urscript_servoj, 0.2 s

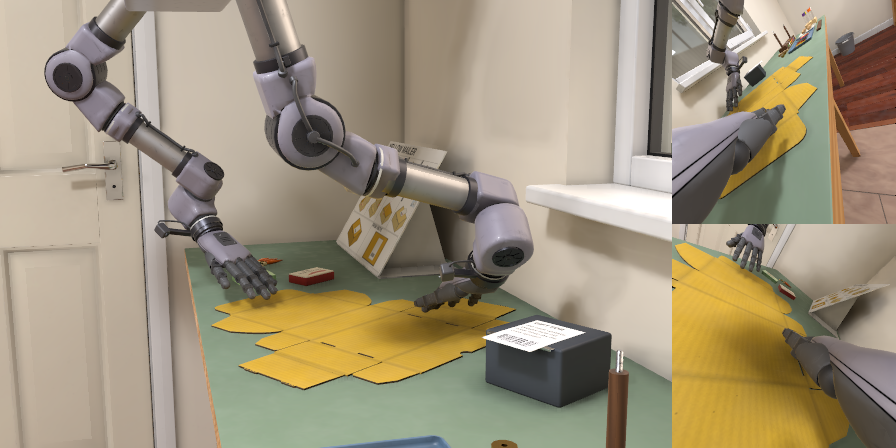R joints 12 -7 62 37 -77 -100, 397 -80 798, -1 10 -99, -4 99 10, 28, tips 56 104 74, 30 141 101, 5 153 102, -20 145 97, -44 119 89. L joints -49 21 103 76 -39 -95, 69 255 798, 6 -9 -99, -53 84 -11, 29, tips 56 -104 74, 30 -143 97, 5 -154 102, -20 -145 98, -44 -119 89. Torso joints 724. Base. Camera -66 -1202 1180, 23 96 -16, 97 -24 -1
servoj([0.2037, -0.1288, 1.0804, 0.6406, -1.3493, -1.7472]) # right
rq_move(181) # right
set_thumb([0.056, 0.104, 0.074]) # right
set_index([0.030, 0.141, 0.101]) # right
set_middle([0.005, 0.153, 0.102]) # right
set_ring([-0.020, 0.145, 0.097]) # right
set_little([-0.044, 0.119, 0.089]) # right
servoj([-0.8588, 0.3699, 1.7891, 1.3313, -0.6809, -1.6665]) # left
rq_move(177) # left
set_thumb([0.056, -0.104, 0.074]) # left
set_index([0.030, -0.143, 0.097]) # left
set_middle([0.005, -0.154, 0.102]) # left
set_ring([-0.020, -0.145, 0.098]) # left
set_little([-0.044, -0.119, 0.089]) # left
set_torso([0.724])
set_base([0.000, 0.000, 0.0000])

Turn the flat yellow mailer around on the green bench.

servoj([0.2581, -0.1184, 0.9151, 0.6725, -1.2581, -1.8201]) # right
rq_move(180) # right
set_thumb([0.056, 0.104, 0.075]) # right
set_index([0.030, 0.143, 0.097]) # right
set_little([-0.044, 0.121, 0.086]) # right
servoj([-0.7972, 0.3415, 1.6805, 1.3712, -0.6963, -1.7509]) # left
set_thumb([0.055, -0.104, 0.074]) # left
set_little([-0.044, -0.121, 0.086]) # left
